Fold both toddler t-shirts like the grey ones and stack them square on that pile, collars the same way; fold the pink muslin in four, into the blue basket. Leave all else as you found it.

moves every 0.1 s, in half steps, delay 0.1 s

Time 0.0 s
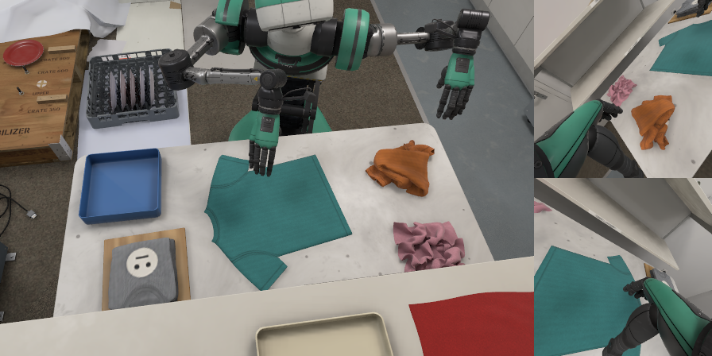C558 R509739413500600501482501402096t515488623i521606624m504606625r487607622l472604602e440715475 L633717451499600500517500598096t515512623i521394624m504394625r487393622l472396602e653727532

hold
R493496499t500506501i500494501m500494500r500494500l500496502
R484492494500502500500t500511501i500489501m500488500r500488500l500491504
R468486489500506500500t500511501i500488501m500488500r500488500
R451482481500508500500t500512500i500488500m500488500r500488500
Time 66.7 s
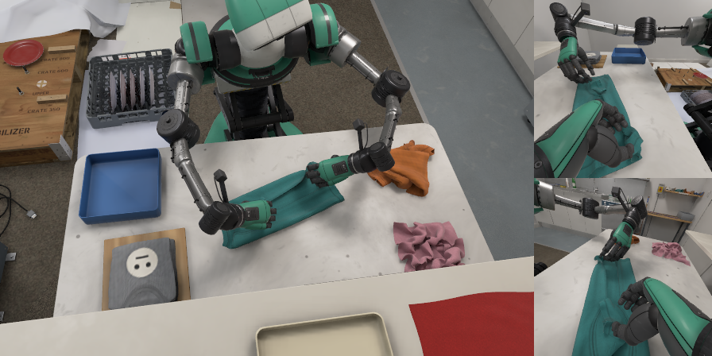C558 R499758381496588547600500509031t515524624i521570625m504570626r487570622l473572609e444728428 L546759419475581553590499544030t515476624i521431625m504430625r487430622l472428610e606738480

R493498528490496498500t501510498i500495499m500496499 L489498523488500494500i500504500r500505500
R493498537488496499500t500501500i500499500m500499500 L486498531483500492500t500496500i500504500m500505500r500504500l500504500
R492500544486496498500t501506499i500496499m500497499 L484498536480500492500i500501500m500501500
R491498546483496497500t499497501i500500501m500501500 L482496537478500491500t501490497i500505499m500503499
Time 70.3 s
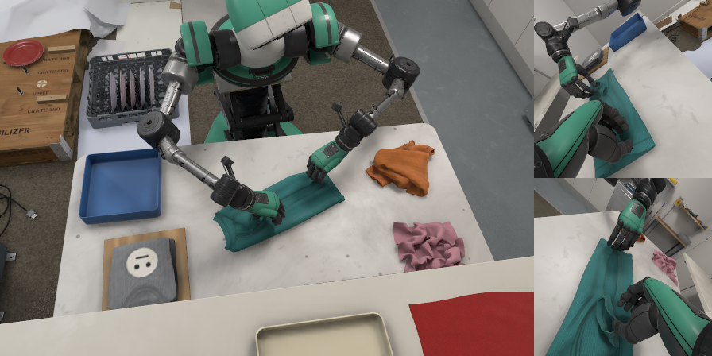C558 R506764378500600501598500521024t515527624i521566626m504566625r487567622l473569609e431733430 L548764416500600500589500545016t515469624i521438626m504438626r487438622l472436610e615735492

R507498477 L507496481
R502494481 L501494484
R496484482497500499500 L499486485
R492476484 L498476487
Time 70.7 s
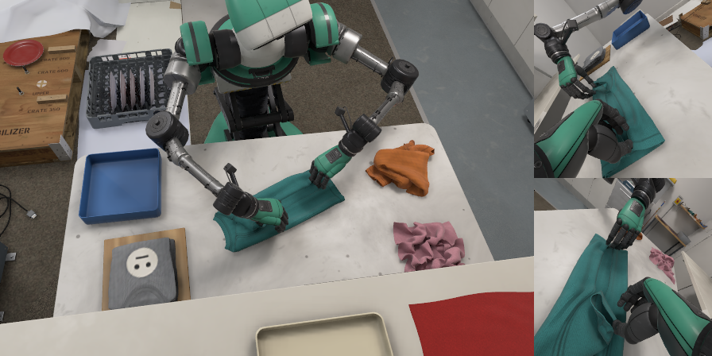C558 R508764374500600501598500521024t515527624i521566626m504566625r487567622l473569609e435731429 L549763413500600500589500545016t515469624i521438626m504438626r487438622l472436610e614735490

R488472488 L497472488
R487472491 L496472491
R488476494 L495478494
R492486497 L496486497
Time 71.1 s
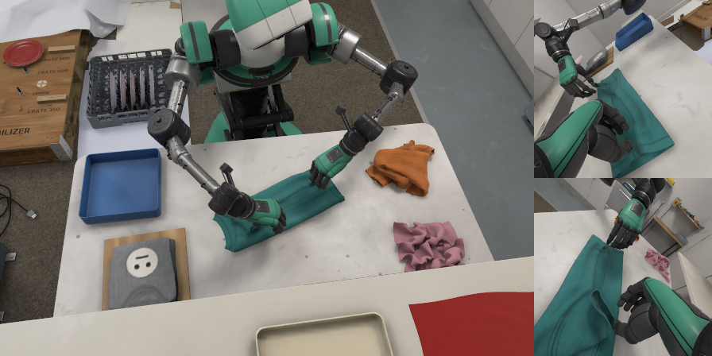C558 R506758370501600500598500521024t515527624i521566626m504566625r487567622l473569609e437728428 L548758410500600500589500545016t515469624i521438626m504438626r487438622l472436610e612734487

R496492500 L499492498
L500496500
R500498500 Le503492501
hold
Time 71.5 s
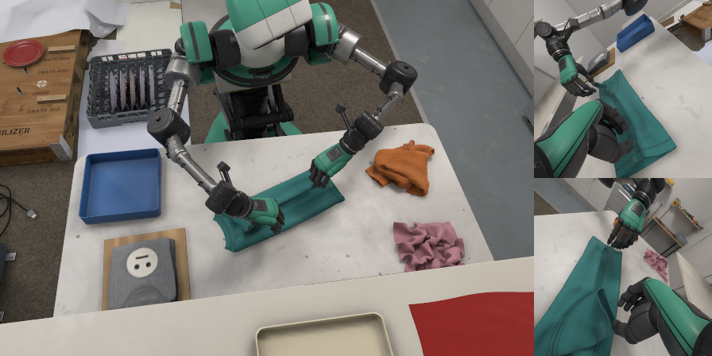C558 R504756370500600500598500521024t515527624i521566626m504566625r487567622l473569609e437727428 L548756409500600500590500545016t515469624i521438626m504438626r487438622l472436610e612733486

hold
hold
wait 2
R498496505
R495490509
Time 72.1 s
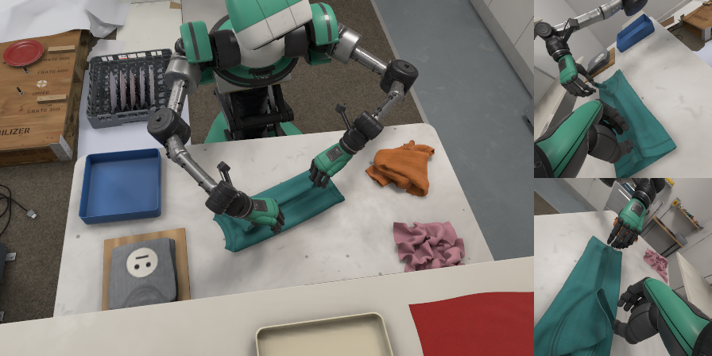C558 R505756370500600500598500521024t515527624i521566626m504566625r487567622l473569609e437727428 L548756409500600500589500545016t515469624i521438626m504438626r487438622l472436610e612732486

R491482513
R489476519
R487474524
R484472527e469490506
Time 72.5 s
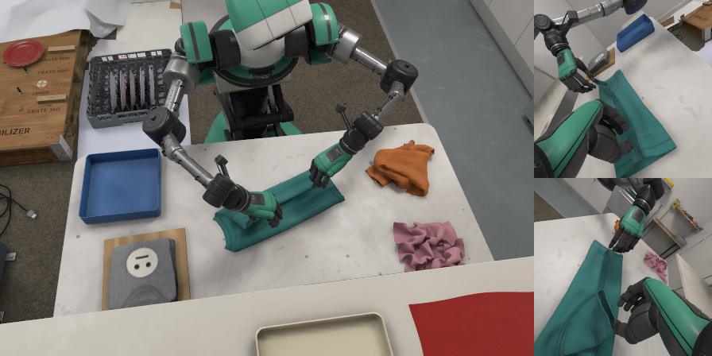C558 R503752373500600500598500521024t515527624i521566626m504566625r487567622l473569609e433727429 L548756409500600500589500545016t515469624i521438626m504438626r487438622l472436610e612732486

R483474530
R483474530500498500500
R483480530
R483480530
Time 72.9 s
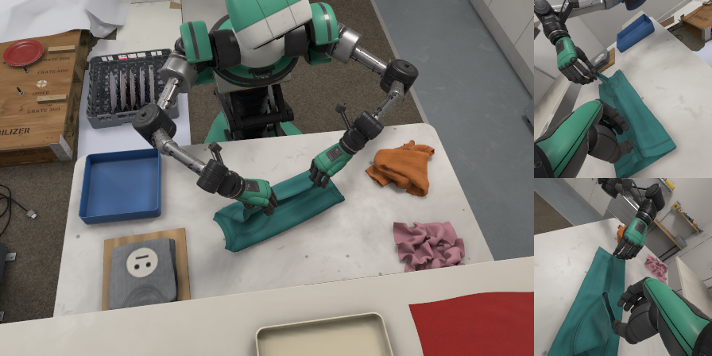C558 R499747379500600499598500522024t515527624i521566626m504566625r487567622l473569609e427726430 L548756409500600500589500545016t515469624i521438626m504438626r487438622l472436610e612732486

R482480533
R481480534
R479482534
R479484534
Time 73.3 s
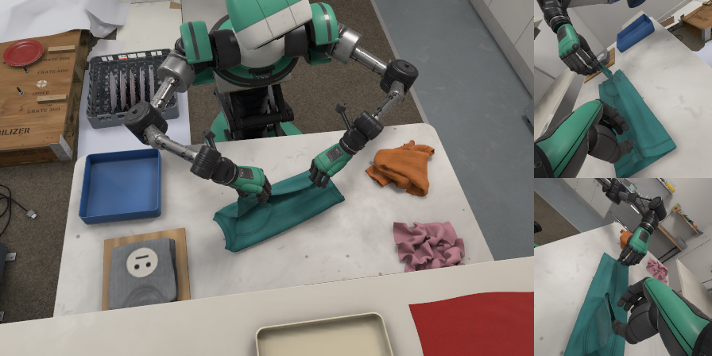C558 R495743386500600499598500522024t515527624i521566626m504566625r487567622l473569609e420726433 L548756409500600500589500545016t515469624i521438626m504438626r487438622l472436610e612732486

R481488535
R481492535501500502500
R481496535e468498517
R482498537e467498518
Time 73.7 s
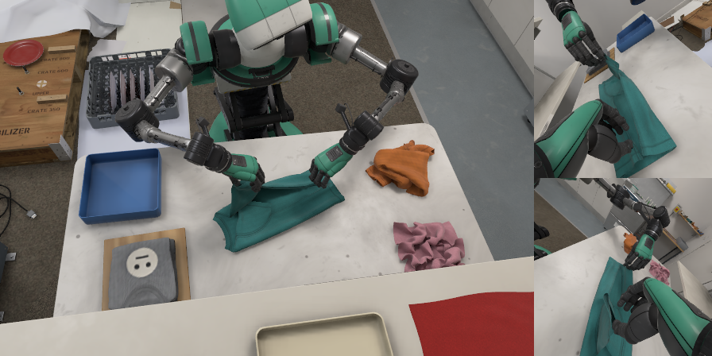C558 R491740394500600499598500522024t515527624i521566626m504566625r487567622l473569609e413727436 L548756409500600500589500545016t515469624i521438626m504438626r487438622l472436610e612732486

R480498538e467500520
R482498537
R483498535
R486502531
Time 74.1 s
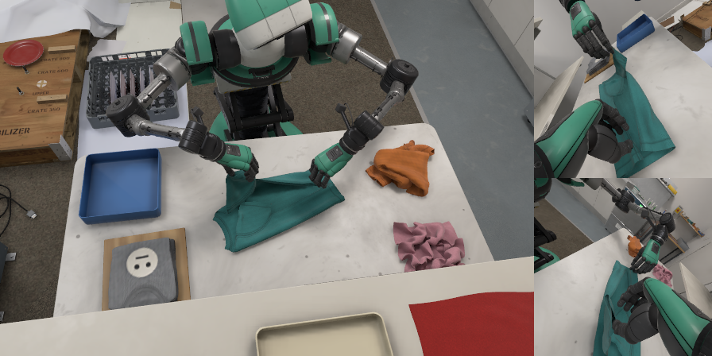C558 R487740402500600499598500522024t515527624i521566626m504566625r487567622l473569609e406727440 L548756409500600500589500545016t515469624i521438626m504438626r487438622l472436610e612732486

R491500522
R494498516
hold
hold
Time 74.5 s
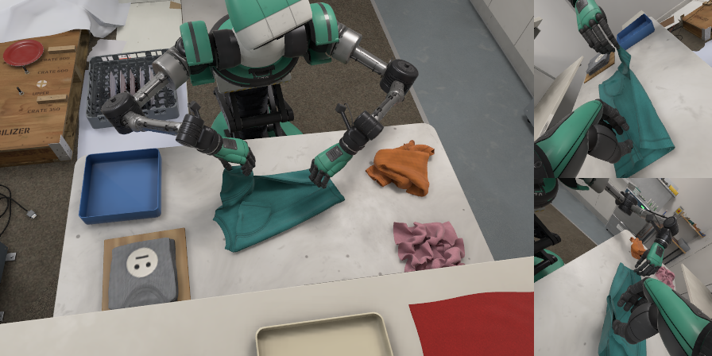C558 R485740406500600500598500522024t515527624i521566626m504566625r487567622l473569609e402727443 L548756409500600500589500545016t515469624i521438626m504438626r487438622l472436610e612732486

hold
R498500501
hold
hold
hold
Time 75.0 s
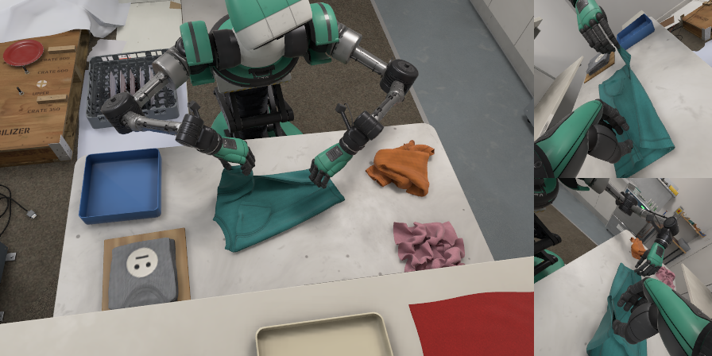C558 R484740406500600500598500522024t515527624i521566626m504566625r487567622l473569609e402727443 L548756409500600500589500545016t515469624i521438626m504438626r487438622l472436610e612732486

hold
R502502495
R506504488
R511506481
R515510475
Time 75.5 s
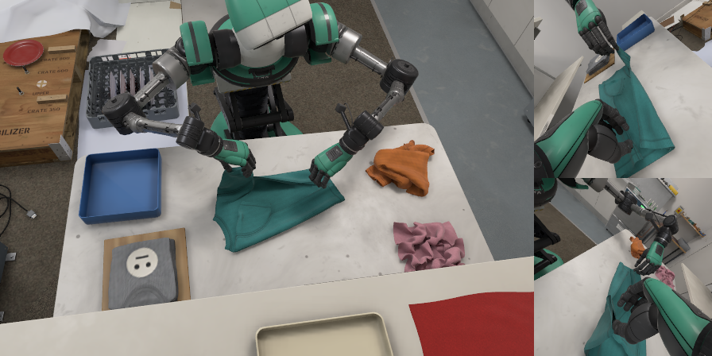C558 R485741404500600500598500522024t515527624i521566626m504566625r487567622l473569609e403728442 L548756409500600500589500545016t515469624i521438626m504438626r487438622l472436610e612732486

R517514470
R518518467
R517518465
R515520466
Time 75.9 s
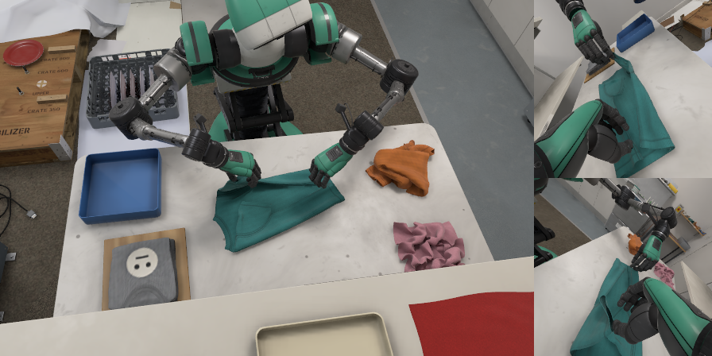C558 R489744398500600500598500522024t515527624i521566626m504566625r487567622l473569609e408729439 L548756409500600500589500545016t515469624i521438626m504438626r487438622l472436610e612732486

R517522470
R517524470
R517524470e519502489
R515526471e517502490
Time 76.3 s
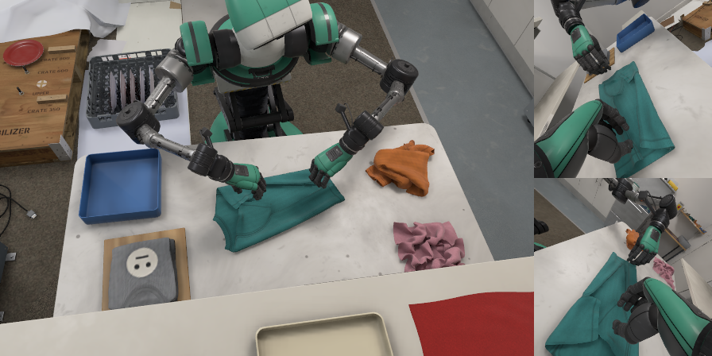C558 R493750391500600500598500522024t515527624i521566626m504566625r487567622l473569609e413730436 L548756409500600500589500545016t515469624i521438626m504438626r487438622l472436610e612732486

R515528471e520506491
R516528473
R515528475
R513530476
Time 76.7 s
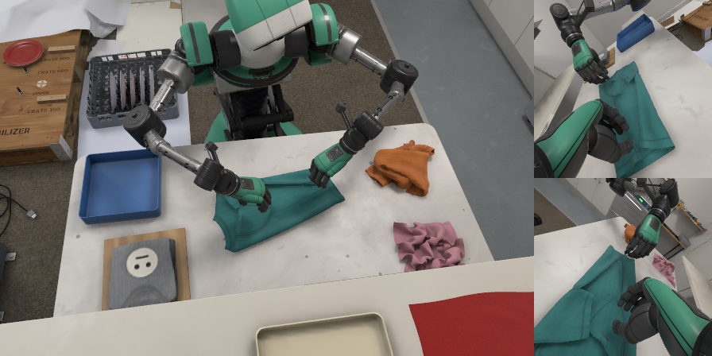C558 R496756385500600500598500522024t515527624i521566626m504566625r487567622l473569609e418731433 L548756409500600500589500545016t515469624i521438626m504438626r487438622l472436610e612732486

R514530478
R511526481
R509518487
R505510491499502498500
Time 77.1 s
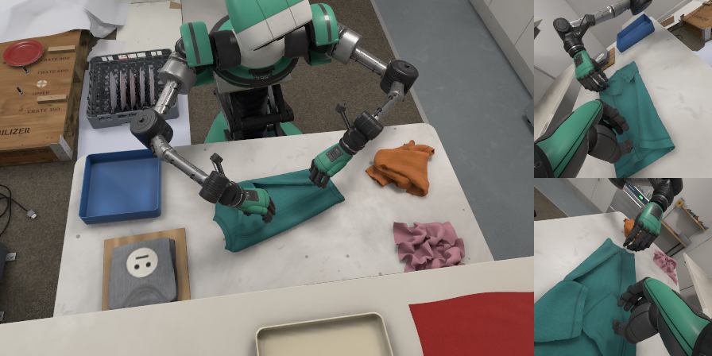C558 R499762380499600500598501522024t515527624i521566626m504566625r487567622l473569609e423733432 L548756409500600500589500545016t515469624i521438626m504438626r487438622l472436610e612732486

R503504496
R500502500500500500500
hold
hold
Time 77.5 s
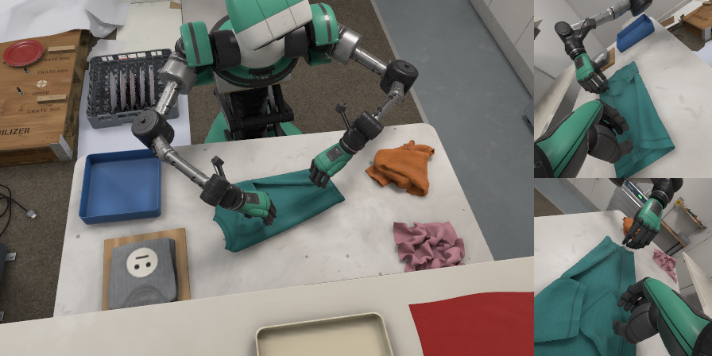C558 R499764379500600500598500521024t515527624i521566626m504566625r487567622l473569609e424734432 L548756409500600500589500545016t515469624i521438626m504438626r487438622l472436610e612732486

R495498504t500497500i500503500m500503500r500503500l500502500
R489498510t500495500i500505500m500505500r500505500l500505500
R481498516m500505500
R475498521
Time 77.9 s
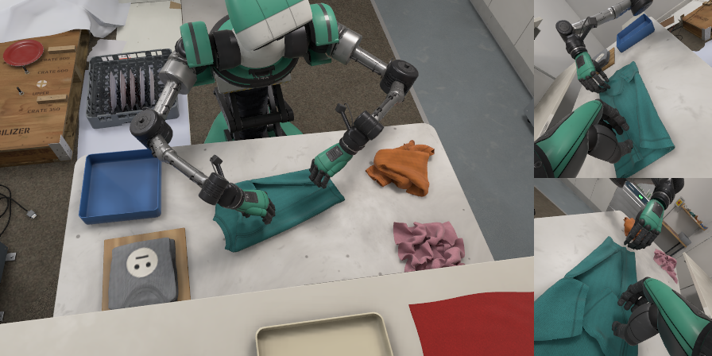C558 R498763381500600500598500521031t515524624i521569626m504569625r487570622l473572610e422734432 L548756409500600500589500545016t515469624i521438626m504438626r487438622l472436610e612732486

R471498523
R469498524
R471498523
R473498522
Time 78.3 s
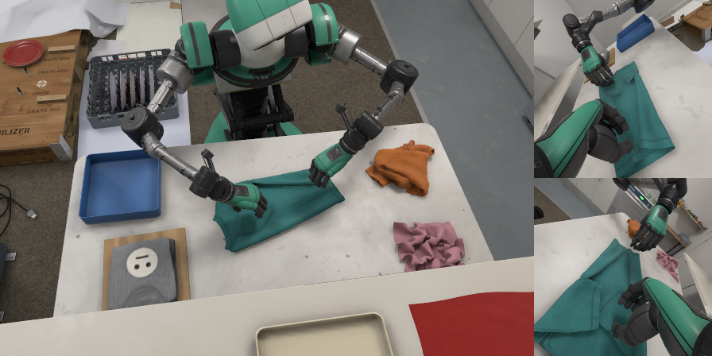C558 R491763385500600500598500521034t515522624i521571626m504571625r487572622l473574609e415735435 L548756409500600500589500545016t515469624i521438626m504438626r487438622l472436610e612732486

R477500522e470494516
R478500519
R481498516
R483498515
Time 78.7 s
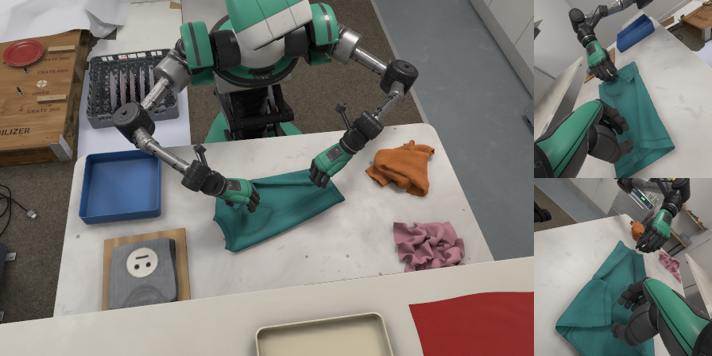C558 R486763389500600500598500521034t515522624i521571626m504571625r487572622l473574609e408734439 L548756409500600500589500545016t515469624i521438626m504438626r487438622l472436610e612732486

R485500511
R487500510
R491506509
R492514506
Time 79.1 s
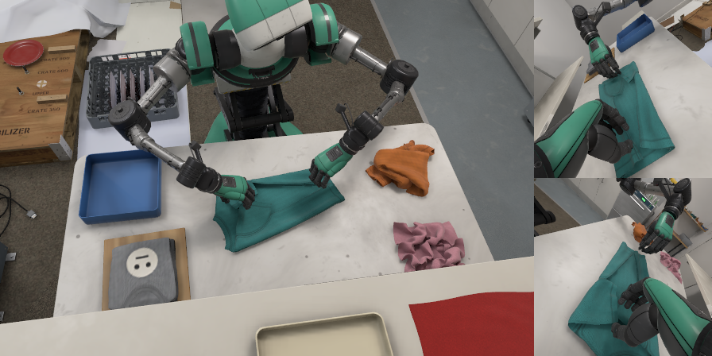C558 R483763392500600500598500521034t515522624i521571626m504571625r487572622l473574609e405735441 L548756409500600500589500545016t515469624i521438626m504438626r487438622l472436610e612732486

R494524505
R495526504
R496522502
R498514501
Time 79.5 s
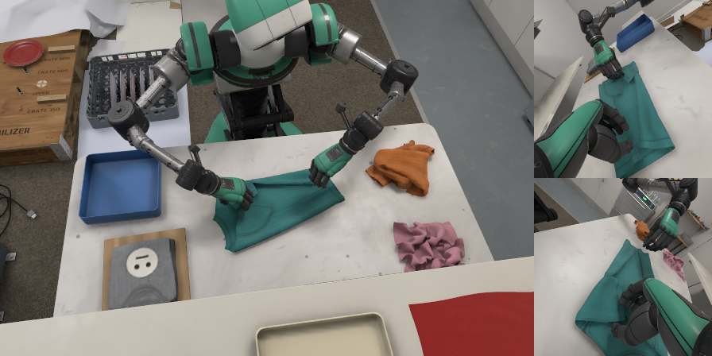C558 R482768393500600500598500521034t515522624i521571626m504571625r487572622l473574609e403736443 L548756409500600500589500545016t515469624i521438626m504438626r487438622l472436610e612732486

R500506500
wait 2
R501500502t500502500i500499499m500498500r500498500l500498500
R503500501t501505500i500496499m500499500r500493500l500493500
R503498501t500502500i500497500m500498500r500498500l500499500
